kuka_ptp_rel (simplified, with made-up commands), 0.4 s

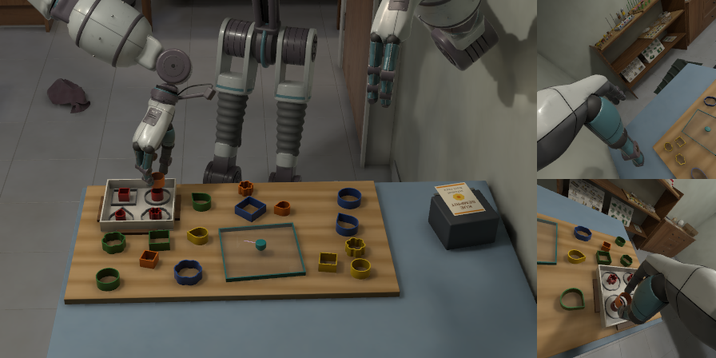R joints 97 35 -119 119 -148 80 -62, 582 -83 870, 0 -1 -100, 96 -29 0, 17, tips 21 32 153, 23 84 155, 9 55 81. L joints 66 48 -12 101 51 -103 17, 714 441 1279, 0 0 -100, -100 0 0, 119, tips 21 13 152, 30 -130 154, 6 -130 154. Torso joints 540. Base. Camera 2160 613 2077, -79 -21 -58, -27 96 1

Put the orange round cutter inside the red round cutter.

R: PTP_REL {A1 -0.75, A2 -0.10, A3 -0.35, A4 -0.67, A5 -0.84, A6 -0.47, A7 0.24}
R: GRIP(2.1)
